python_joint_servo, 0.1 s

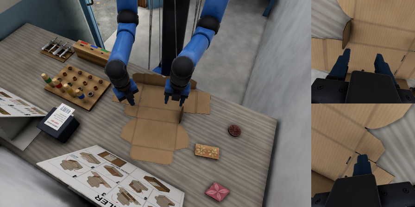R joints -6 19 80 8 -98 -33, 552 -137 57, 0 14 -99, 64 -76 -11, 0. L joints -17 22 84 3 -105 18, 546 60 102, 0 -6 -100, 0 -100 6, 55. Torso joints 731. Base. Camera 960 52 770, -50 -9 -86, -16 99 -1
right.servo_j([-0.102, 0.336, 1.394, 0.139, -1.714, -0.575])
right.gripper.move(0.000)
left.servo_j([-0.298, 0.386, 1.464, 0.057, -1.831, 0.310])
left.gripper.move(0.055)
torso.move(0.731)
base.move(0.000, 0.000, 0.000)

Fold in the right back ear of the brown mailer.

right.servo_j([-0.053, 0.354, 1.367, 0.083, -1.724, -0.360])
left.servo_j([-0.333, 0.385, 1.385, 0.039, -1.759, 0.338])
